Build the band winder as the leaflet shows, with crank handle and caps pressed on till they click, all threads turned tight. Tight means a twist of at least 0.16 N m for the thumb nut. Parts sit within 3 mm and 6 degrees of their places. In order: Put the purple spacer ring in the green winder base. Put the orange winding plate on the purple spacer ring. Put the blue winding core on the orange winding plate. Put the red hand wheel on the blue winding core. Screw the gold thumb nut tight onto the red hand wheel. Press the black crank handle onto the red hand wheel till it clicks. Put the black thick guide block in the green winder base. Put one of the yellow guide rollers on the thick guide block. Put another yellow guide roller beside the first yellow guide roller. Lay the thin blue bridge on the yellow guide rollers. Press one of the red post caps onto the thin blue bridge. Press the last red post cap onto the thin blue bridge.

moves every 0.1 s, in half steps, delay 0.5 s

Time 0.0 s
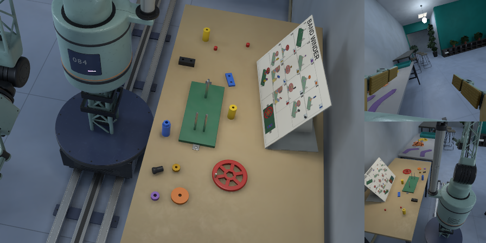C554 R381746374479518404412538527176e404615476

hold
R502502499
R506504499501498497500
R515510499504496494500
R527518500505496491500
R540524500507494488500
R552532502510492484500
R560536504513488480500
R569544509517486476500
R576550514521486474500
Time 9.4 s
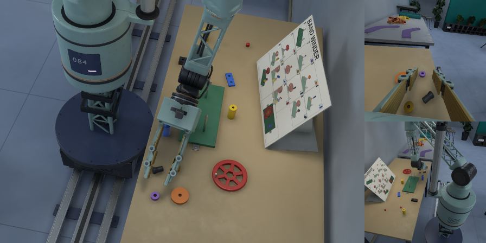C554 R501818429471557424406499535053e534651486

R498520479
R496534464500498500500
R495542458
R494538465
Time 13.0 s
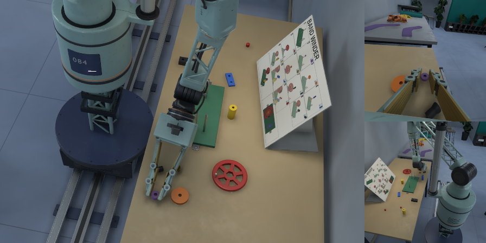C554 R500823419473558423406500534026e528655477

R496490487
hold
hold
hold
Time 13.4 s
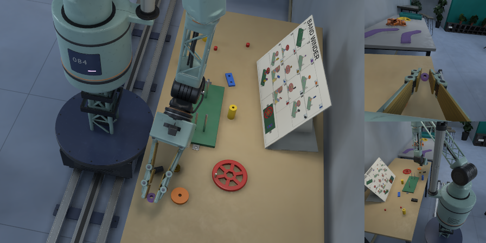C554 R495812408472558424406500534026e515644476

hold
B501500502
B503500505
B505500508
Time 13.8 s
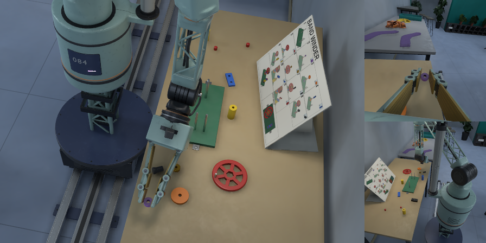C554 R494810405473558423406500534026e513643475

B506500511
B508500515
B511500519
B513499522
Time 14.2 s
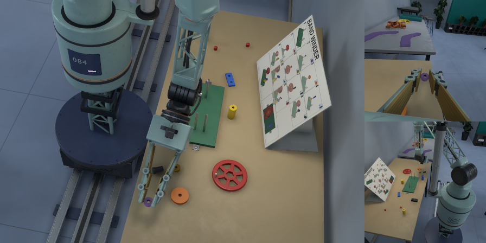C554 R495810405473558423406500533026e514643475

B515499525
B518499528
B521498531
B523498534
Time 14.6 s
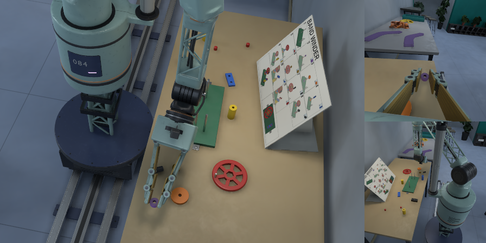C554 R500810405475558422405500531026e517643476

B526497538
B529495541
B531494543
B534493545
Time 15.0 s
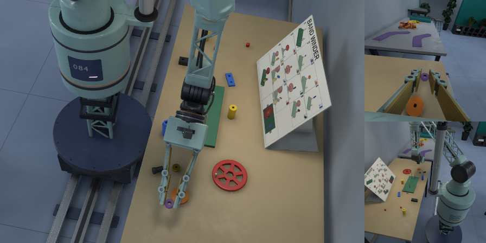C554 R514810404481558420403500523026e525643476

B537491548
B541488551
B543485553
B546483555
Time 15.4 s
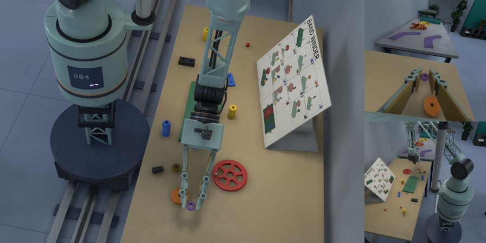C554 R531810403491558419401500511026e534643476

B548480557
B550476559
B552473561
B554469563
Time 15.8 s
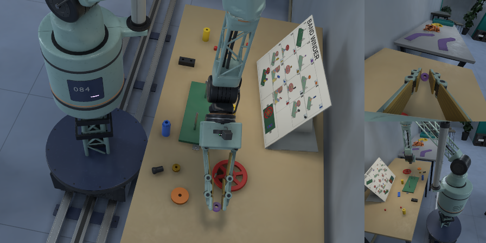C554 R550810403502557418400500497026e543643475

B555464564
B555461565
B555457566
B554452568
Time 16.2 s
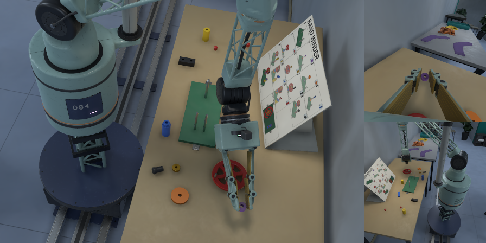C554 R569810404517557420402500480026e550643474

B553448569
B551445569
B549442569
B547439570
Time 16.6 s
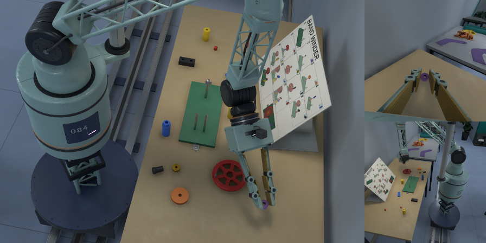C554 R585810407531558424408500461026e552643471

B544436570
B540433570
B536432570
R500500500502498499500 B533431570
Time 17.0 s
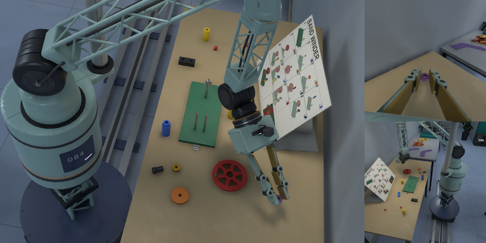C554 R594810412546557432417500444026e548643468

B529430569
B524430569
B520431568
B516433567
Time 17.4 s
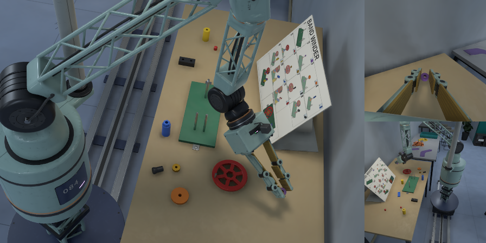C554 R596810418559558443431500428026e538643464

B512434565
B508436564
B505439563
B502442561
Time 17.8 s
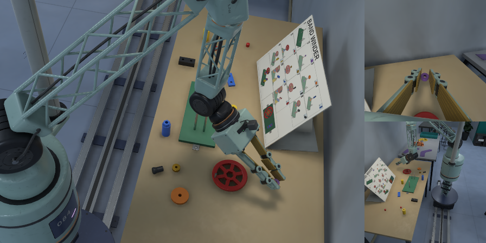C554 R589810426570558457448500415026e522643459

B500445559
R500498500 B497448557
B495453555
B494456553
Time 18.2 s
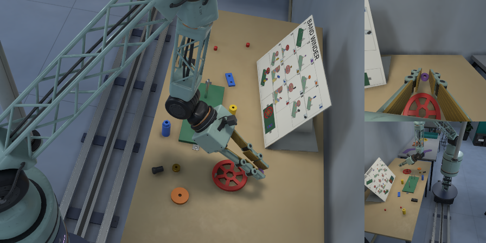C554 R576810434577557471465500406026e504643454

B493459550
B491463548
B491467546
B491470543
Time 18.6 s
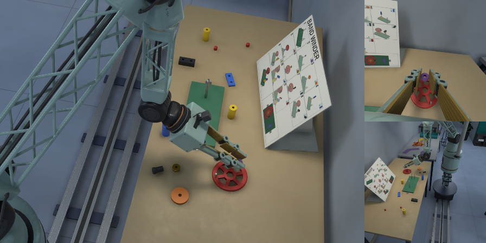C554 R559810442580558485482500402026e484643449

B491473540
B491476537
B491479534
B492482531
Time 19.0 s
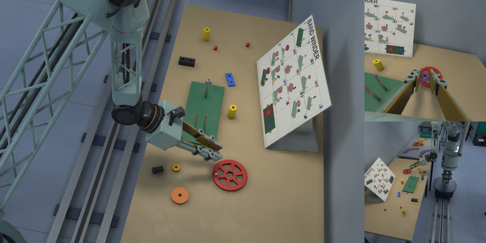C554 R540810450582558498497500400026e466643446

B493484528
B494487525
B494489522
B495491518
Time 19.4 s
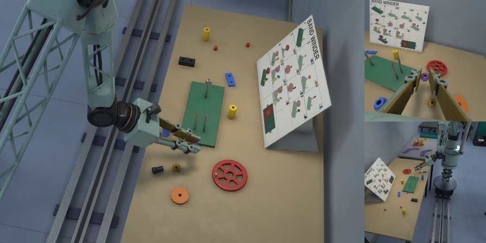C554 R524810455581558507509500400026e451643443

B496493515
B497495511
B498496508
B498498504
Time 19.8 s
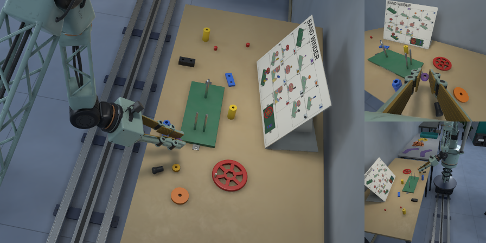C554 R512810459581558514517500401026e440643441

hold
hold
hold
hold
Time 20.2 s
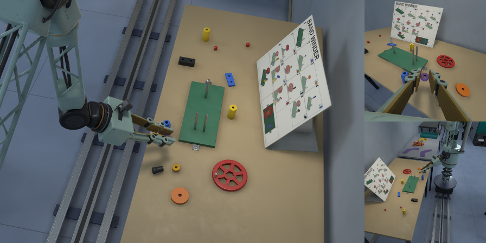C554 R505810461580558517521500402026e435643440

R508496512500502500500
R518490527500506500500
R531480550500510500500
R542472568500512500500
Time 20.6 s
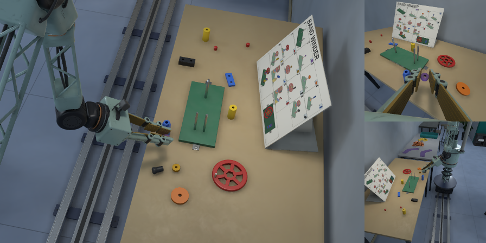C554 R504810461580558518521500402026e435643440

R549468578500514500500
R552466584500516500500
R552464584502514499500
R552464584502514499500
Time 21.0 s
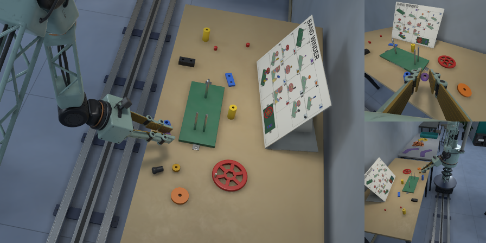C554 R507808465580558515518500402026e434642439

R554466583503512496500
R554468585503512496500
R555476587503512496500
R555484587503514496500
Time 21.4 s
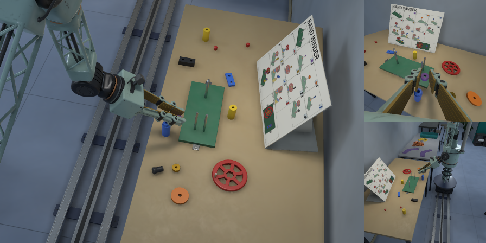C554 R516802480581558506508499400026e434641439

R554498585502512495500
R551508578502510495500
R540512559502506495500
R526510536504502494500
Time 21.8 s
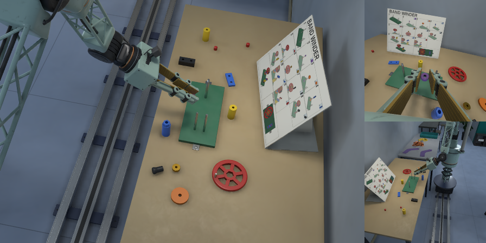C554 R528795500581559494494499400026e437649443

R514504515
R506502504503498496500
R501502497
hold
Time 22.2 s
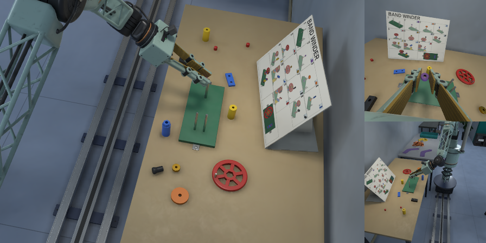C554 R539794517579559485482498402026e442664451

hold
hold
R500500500
hold
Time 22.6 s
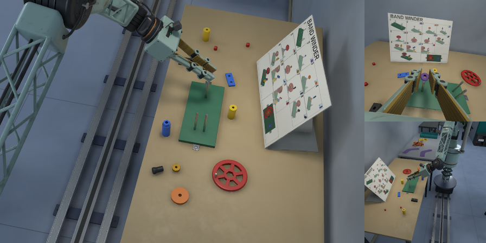C554 R541795521581557485482500402026e442666452

hold
R500508500
R499518503499500503500
R501524502
R500524500
R500528500
R500534500
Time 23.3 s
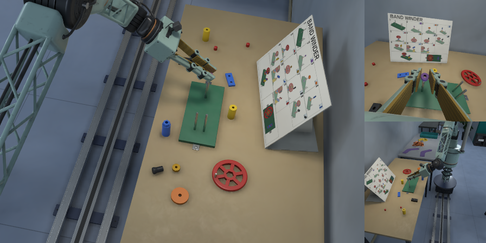C554 R541796521580558485482500402026e442667452

R500556500
R500576500
R500584500
R497576499
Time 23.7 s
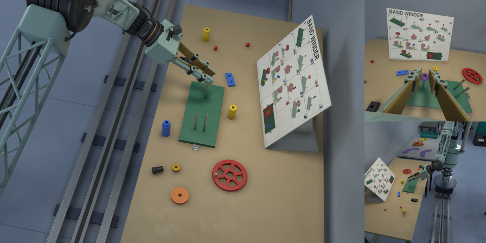C554 R541801521580558485482500402026e443671454

R498552501
R500530500
R499512498
hold
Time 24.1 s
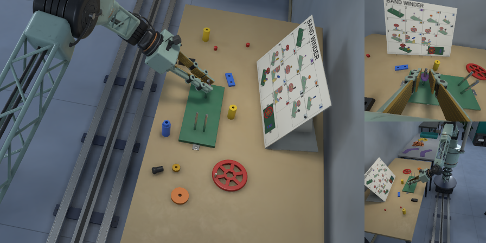C554 R541816521580558484481499402026e445681458

hold
R500500500
R500500500500500500513
hold
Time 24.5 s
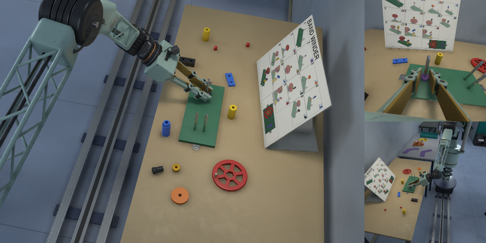C554 R541824521580558485482500402026e445687460

hold
hold
hold
hold
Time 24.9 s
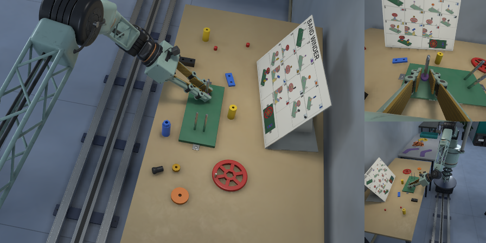C554 R541824521580558485482500402026e445686460

hold
hold
R490488503500500500540
R480476505500500500540
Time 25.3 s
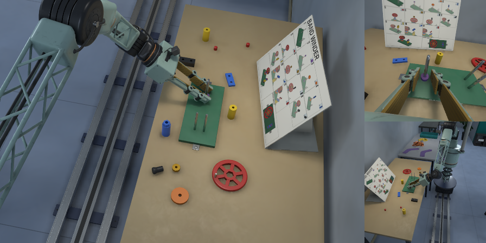C554 R541824521580558485482500402039e445686460

R470460506500500500540
R466456508500500500538
R461452508
R461454503
R463454487
R463460465
R467476432
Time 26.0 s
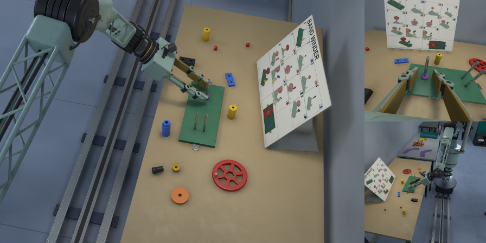C554 R537818522580558486482500402067e441680459

R475492403
R482502389
R481506387
R479510388
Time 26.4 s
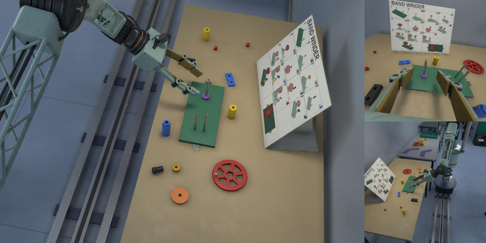C554 R528808520580558486483501401084e435669456

R479514388
R481516387
R481518387
R481518387
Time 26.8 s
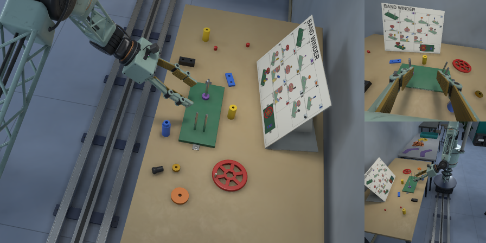C554 R523806500581558488484501401084e435657449

R482518389
R481518387
R481518387
R482518389496504500500
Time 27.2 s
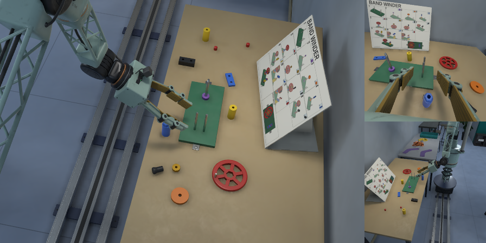C554 R518809477581558488484501401084e436650445

R482518389
R481518392
R483516397
R488514419
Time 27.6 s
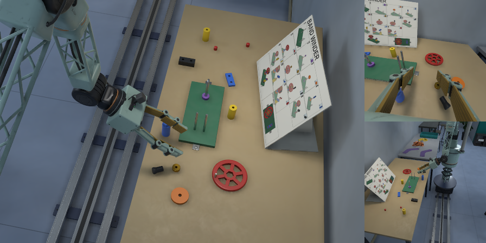C554 R514813453581558488484501401084e438647442

R492510446
R497506475
R498504492
hold
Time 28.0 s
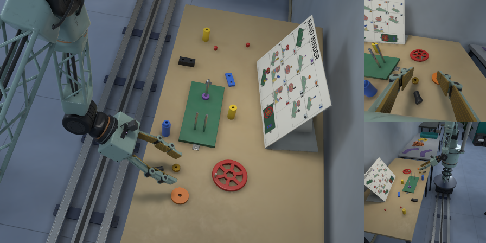C554 R510816430581558487484501401084e443649442

R500500500
hold
hold
hold
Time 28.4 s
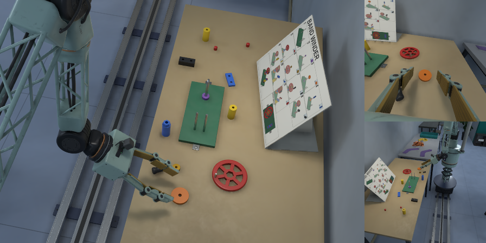C554 R508818420581558486483500401084e445651442

R508508498
R519520498
R532534493502502499500
R537540493
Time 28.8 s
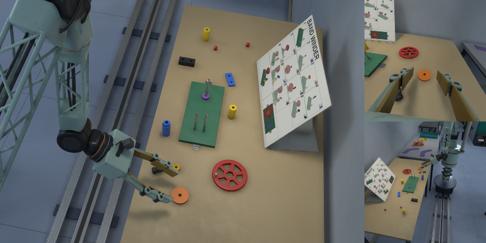C554 R508818420580558485482499402084e445651442

R530534494
R518522496
R508510498
hold
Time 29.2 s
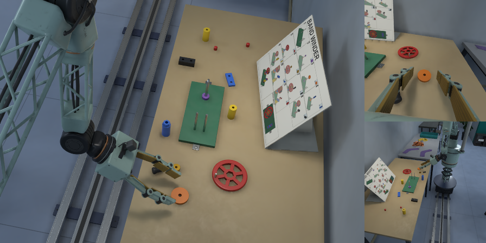C554 R512822420580558485482500402084e449655443

hold
hold
hold
R500500500500500500460
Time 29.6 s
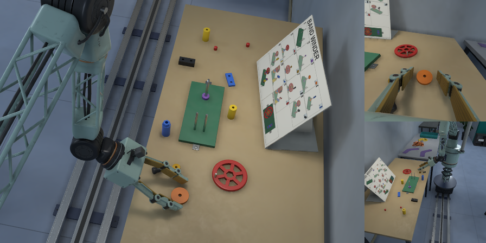C554 R517827419580557485481500402084e455661444

R500500500500500500460
R500500500500500500460
R500500500500500500460
R500500500500500500460
R500500500500500500490
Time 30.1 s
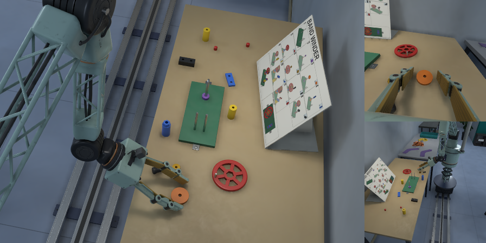C554 R517827419580558485481500402084e455661443

R500500500500500500490
R500500500500500500490
hold
hold
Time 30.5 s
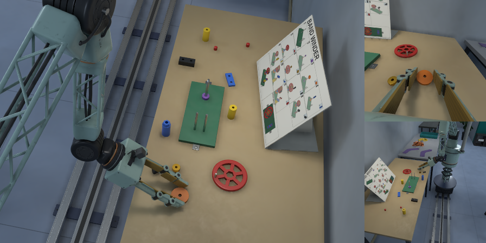C554 R517827419580558485481500402056e455661443

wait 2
R501484502
R503466510500496500500
R509450536500490500500
R517444567500484500500
R520442588500482500500
R523440593500480500500
R524442595502478499500
